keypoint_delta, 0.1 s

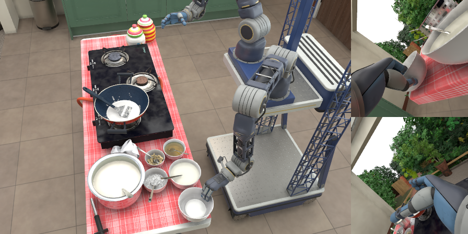R 4 797 1356, -5 -9 -99, -100 -2 5, 81, tips 13 -10 103, 18 89 104, 3 90 105, -11 90 102. L 139 1200 688, -39 86 -32, 70 50 50, 0, tips 13 -32 104, 18 -42 105, 3 -42 105, -10 -42 102. Camera 1247, 1 73 69, 100 -1 0

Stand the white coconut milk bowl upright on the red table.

R500500500500500500500500500 L500507500503501502497496497t503468482i497522488m500502499r501505497
